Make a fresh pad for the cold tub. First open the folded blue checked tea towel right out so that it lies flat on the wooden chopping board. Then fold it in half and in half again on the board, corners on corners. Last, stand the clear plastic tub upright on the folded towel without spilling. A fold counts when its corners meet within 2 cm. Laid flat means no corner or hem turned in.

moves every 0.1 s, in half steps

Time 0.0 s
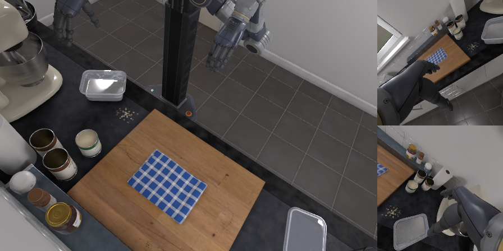C557 R434626410500600500442500418096t515488623i521606624m504606625r487607622l472604602e399601488 L544641416500600500557500582096t515512623i521394624m504394625r487393622l472396602e593654463

R499498504 L499498504t500499500i500501500m500501500r500501500
L492506502496500503500t500491501i500509501m500509500r500509500l500507504e497506507
L479516498493500505500t500489501i500512501m500512500r500512500l500509505e498516521
L462534493485500509500t500485501i500514501m500512500r500512500l501509504e496530542
L447550488478500515500t500487500i500512500m500512500r500512500l501510504e478558551
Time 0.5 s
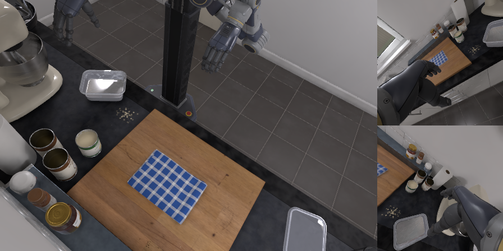C557 R433626411500600500442500418096t515488623i521606624m504606625r487607622l472604602e399601488 L538647414495600493557509581076t515499624i521408626m504406625r488406622l472405607e592657468

L436560486475500517500t500487500i500512500m500512500r500512500l500509503e451586551
L429566484473500518500t500487500i500511500m500512500r500512500l500513502e433594560
L429566484473500518500t500487500i500512500m500512500r500512500l500514501e414596568
L434560487475500517500t500499500i500502500m500504500r500506500l500506500e403588577
L441552489479500516500t501489498i500506499m500503499r500506500l500504499e390576573
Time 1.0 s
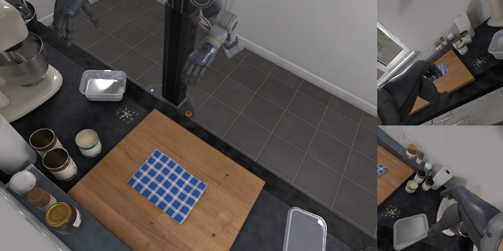C557 R433626411500600500442500418096t515488623i521606624m504606625r487607622l472604602e400602488 L521663409480594473554534577046t515483624i521423626m504422625r488422622l472422610e574681485

L456538493482500512500t500498500i500503500m500504500r500504500l500502500
L468526494487500509500r500504500l500503500
R500500502 L475524497491500506500t499501501m500504501
L477524496491500506500t500488498i500507499m500502499e419520535
L476520495489500506500t499500500i500501500m500501500e463504538
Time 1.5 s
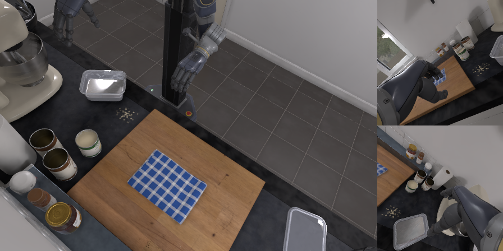C557 R434626410500600500442500418096t515488623i521606624m504606625r487607622l472604602e400601488 L511671406473588461551547572037t515479624i521427625m504426625r488426622l472424609e548692497

L469526490487500509500t500501500e522482551
L457542480482500514500
L453550469482500514500
L462544453493496507500
L473530436504492499500
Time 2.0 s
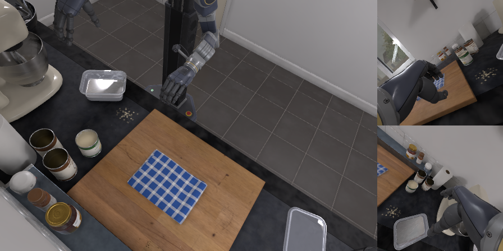C557 R434625411500600500442500418096t515488623i521606624m504606625r487607622l472604602e400601488 L501681395467581451545559567038t515479624i521427626m504426625r488426622l472424610e551689505

L488516429511492494500
L498508431515492493500
L504504430519492492500e340504393
L509500421521490492500e363482379
L512494410520490490500e396466370
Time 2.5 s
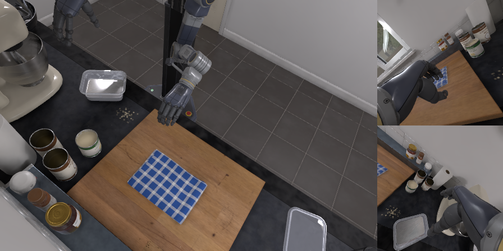C557 R433626411500600500442500418096t515488623i521606624m504606625r487607622l472604602e400601488 L501684377475589461543546578038t515479624i521427626m504426625r488426622l472424610e515693478

L513494402520488488500
L512496398522488487500
L512496396522488489500
L512496396522488487500
L510498396522488487500
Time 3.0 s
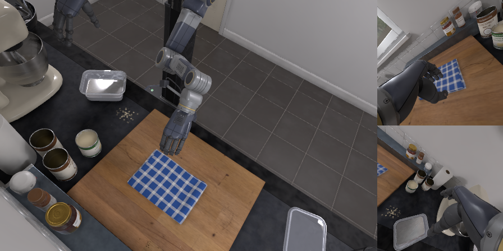C557 R433626410500600500442500418096t515488623i521606624m504606625r487607622l472604602e400601488 L505685349488597480538522590038t515479624i521427626m504426625r488426622l472424610e501677445

L510498398522488487500
L509498402520488490500
L507498413516490491500
L503498436511492492500
L500498461507494495500
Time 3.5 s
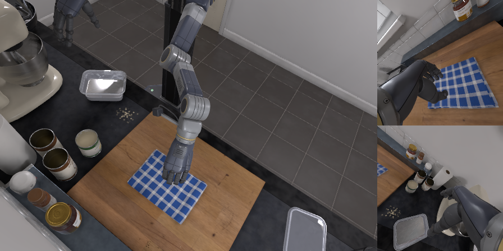C557 R434626410500600500442500418096t515488623i521606624m504606625r487607622l472604602e400601488 L509685324500600500531500595038t515479624i521427626m504426625r488426622l472424610e507655423

L497500484
hold
hold
hold
L498498502
hold
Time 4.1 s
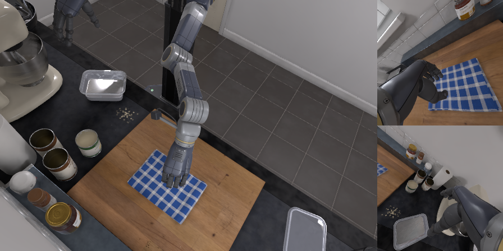C557 R433626410500600500442500418096t515488623i521606624m504606625r487607622l472604602e400601488 L508685323500600500530500595038t515479624i521427626m504426625r488426622l472424610e508652421

L498510502
L499528504
L499548504
L501560504
L500554502
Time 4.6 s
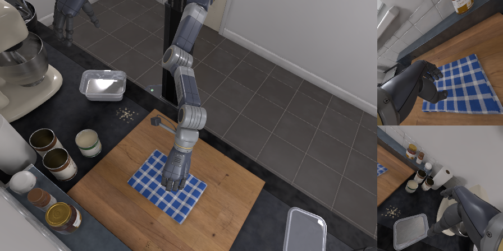C557 R434626410500600500442500418096t515488623i521606624m504606625r487607622l472604602e400601488 L508694323500600500530500595038t515479624i521427626m504426625r488426622l472424610e509656423

L499538504
L499522504
L499516504
L499510504
hold
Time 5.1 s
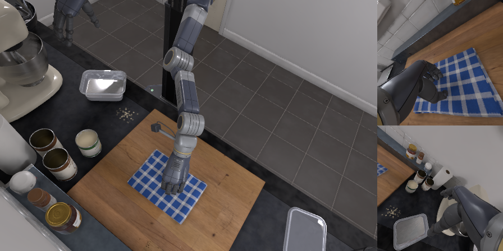C557 R434626410500600500442500418096t515488623i521606624m504606625r487607622l472604602e400601488 L508702323500600500530500595038t515479624i521427626m504426625r488426622l472424610e510658424

hold
L501506504i500499500
L500512502
L499518504
L499522504
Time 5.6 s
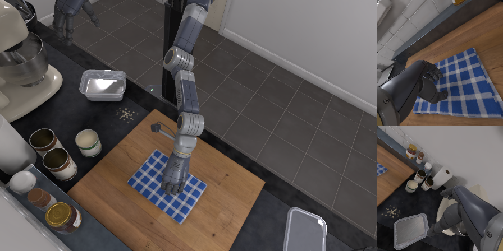C557 R433625411500600500442500418096t515488623i521606624m504606625r487607622l472604602e400601488 L508702323500600499530501596038t515480624i521428625m504427625r488426622l472424610e511658423

L501524504i500498500
hold
hold
L501530506t501499501i500497501
L501538506
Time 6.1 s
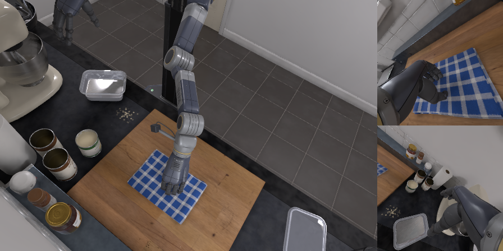C557 R433626411500600500442500418096t515488623i521606624m504606625r487607622l472604602e400602488 L508702322500600499529501596038t515481624i521428625m504427625r488426622l472424610e511658423

L501546506t501498501
L502554508504502501500
Li500496501
L501556506
hold
Li500495500m499499501
hold
L502562508t502498500
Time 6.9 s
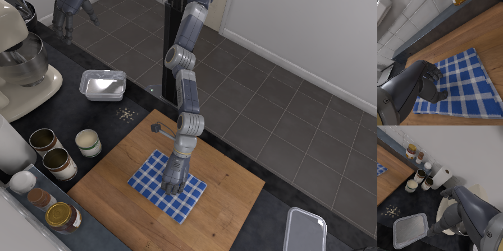C557 R433625412500600500442500418096t515488623i521606624m504606625r487607622l472604602e400602488 L508702322500600499529501596038t514480624i521428625m504427625r488426622l472424610e512657422

L502568508504502499500m500498501
L502574508i501495501
L504580507t502497501
L502586508506502501500t501497500i500498500m500500501r500506500l500506500
L502592508t501492499i500502500m500501500
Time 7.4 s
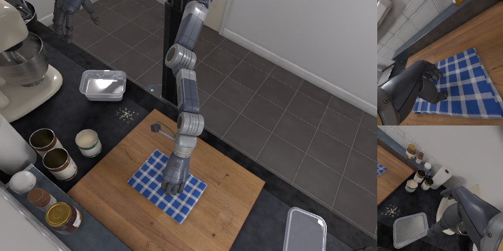C557 R433625413500600499442500418096t515488623i521606624m504606625r487607622l472604602e400602488 L508702322500600499529501596038t515481624i521428625m504427625r488427622l472425610e513656422

Lt501487499i500505500m500503500
L502592510t501484498i500506500m500503500r500501500
Lt502482498m500503500
hold
R503506483 L502512487502500500500i499505499m500502500r500501500
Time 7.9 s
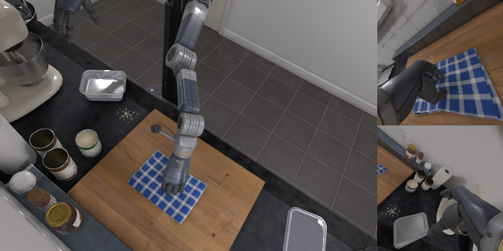C557 R433625413500600499442500418096t515488623i521606624m504606625r487607622l472604602e400602488 L508703322499600498529502596030t514475622i522431624m504430624r488431622l472430610e513656422

Lm500502500l500501500
Lt501493499i499506499m500504500r500503500l500503500
R499496506 Lt500495499i500503501m500502501r500504500l500504500
Lr500504500l500504500
Lt500497500r500503500l500503500
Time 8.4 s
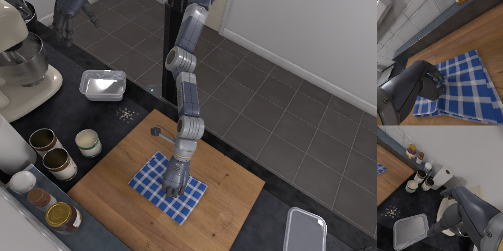C557 R433626410500600500442500418096t515488623i521606624m504606625r487607622l472604602e400602488 L508703319500600499529501596013t516463621i521437624m504434624r488435622l472433610e512656422

L502512508t500502501m500502500r500503500l500503500
Lt499504502i500500501m500501501r500503500l500503500
Lt499505502r500503500
Lt499505502i500499501l501502500
Lm500501501r500502500l501502500
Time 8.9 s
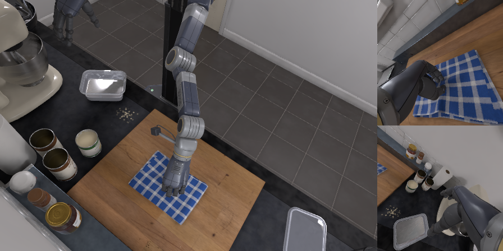C557 R433626411500600500442500418096t515488623i521606624m504606625r487607622l472604602e400601488 L508702320499600498529502596013t515465623i521438625m504436625r488440622l472437610e512656422

Lt500504501
hold
Lt500504501r500501500l500501500
hold
L500512512t500507502i500496501m499498501r500496500l499496500
L501510514t500512502i500491501m499492501r500490500l499489500
L499510516504502499500t500515501i500488500m500489500r500488500l500488500
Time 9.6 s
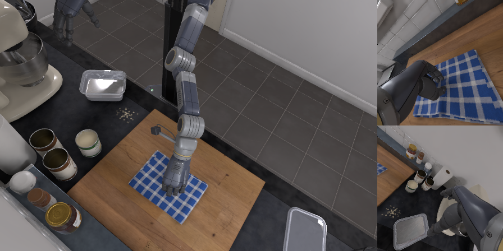C557 R433626411500600500442500418096t515488623i521606624m504606625r487607622l472604602e400602488 L508702320500600498529502596016t515467623i521437625m504435625r488440622l472437610e512657422

L499510516t500515501i500488500m500489500r500490500l500489500
Lt500515500i501489500m500491500r500491500l501492500
Lt500514501i501491501m500493501
Lt500514501i501493501m500494501
Lt500512501i500493501
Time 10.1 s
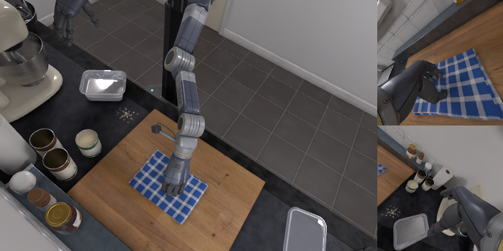C557 R434626411500600500442500418096t515488623i521606624m504606625r487607622l472604602e400602488 L509702322500600499529501596039t515479624i521425625m504424625r488424622l473423610e511657423

Lt500512501
hold
Lt501511501m500498501
Lt501500500i500501500m500499500r500504500l500504500
Lt501493500i500504500m500501500
Lt501487498i500507499m500503499
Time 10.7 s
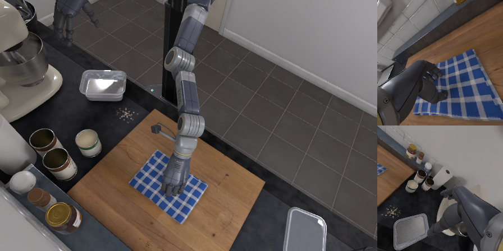C557 R434626411500600500442500418096t515488623i521606624m504606625r487607622l472604602e400602488 L509702321500600499529501596041t515479624i521424625m504423625r488428622l473426610e511657423

Lt501487498i500508499m500503500
Lt501491498m500503500r500502500l500501500
Lt500498500i500504500r500503500l500502500
Lt500502501r500503500l500503500
R501502506t500505501i500495501m500494500r500494500l500496502 L500508512t500504502i500501501r500503500
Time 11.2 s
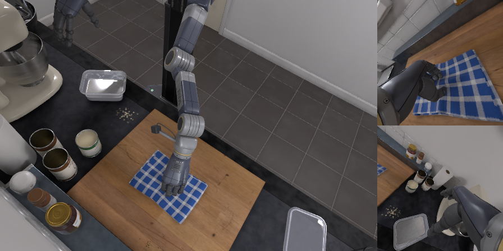C557 R434626411500600500442500418096t515488623i521606624m504606625r487607622l472604602e400602488 L508702321500600499529501596028t515470623i521428625m504427624r488431622l473429610e511658423

R504514518498496500500t500512501i500488501m500488500r500488500l500491505 L499510525504502499500t500504501l500502500
R506532531496492503500i500487501m500488500r500488500l500492504 L496512540506502499500t500504501i500502500l500502500
R509552547493486504500t500513500i500488500m500488500r500488500l500494503 L494512560m500501501r500501500
R512566559493482504500t500512500i500489500m500488500r500488500l501492503 L491512575
R513574567493480504500t500513500i500489500m500488500r500488500l501492503e451542540 L490512582t500503501
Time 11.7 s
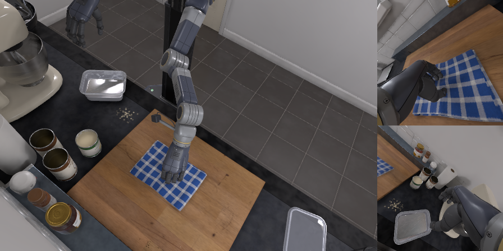C557 R436636419498600496451495413069t515505624i521588626m504590625r488590622l472594607e391609493 L508702332500600499530501596030t515473624i521427625m504427625r488433622l473431610e507667431

R514576569491480504500t500514500i500489500m500488500r500488500l501490502 L492512581
R515574564491480504500t500512500i500489500m500488500r500488500l500487501 L494512581
R515564556493482504500t500510500i500489500m500488500r500489500 L494512583r500501500l500501499
R513546542496486503500t500503500i500497500m500498500r500494500l500491499 L492512583
R507530527498492502500t500498500i500498500m500499500r500499500l500498500 L494512581
